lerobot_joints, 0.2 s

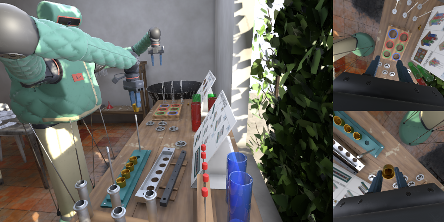R joints 110 44 -110 136 -84 76 28, 522 -109 237, 0 0 -100, -86 51 0, 33. L joints 123 88 -102 137 -73 104 -29, 464 433 373, 0 0 -100, 99 17 0, 46. Torso joints 741. Camera 946 -962 510, -28 90 -32, 96 27 -7
{"right_j1.pos": 110.4, "right_j2.pos": 44.4, "right_j3.pos": -109.6, "right_j4.pos": 135.7, "right_j5.pos": -83.6, "right_j6.pos": 76.0, "right_j7.pos": 28.4, "right_grip.pos": 30, "left_j1.pos": 123.2, "left_j2.pos": 87.8, "left_j3.pos": -101.6, "left_j4.pos": 136.5, "left_j5.pos": -73.3, "left_j6.pos": 103.6, "left_j7.pos": -29.4, "left_grip.pos": 42, "t1.pos": 741.0}

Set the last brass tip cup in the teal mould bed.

{"right_j1.pos": 113.3, "right_j2.pos": 50.3, "right_j3.pos": -109.1, "right_j4.pos": 135.2, "right_j5.pos": -80.3, "right_j6.pos": 79.1, "right_j7.pos": 21.9, "right_grip.pos": 20, "left_j1.pos": 123.2, "left_j2.pos": 87.7, "left_j3.pos": -101.6, "left_j4.pos": 136.5, "left_j5.pos": -73.3, "left_j6.pos": 103.6, "left_j7.pos": -29.4, "left_grip.pos": 42, "t1.pos": 740.8}
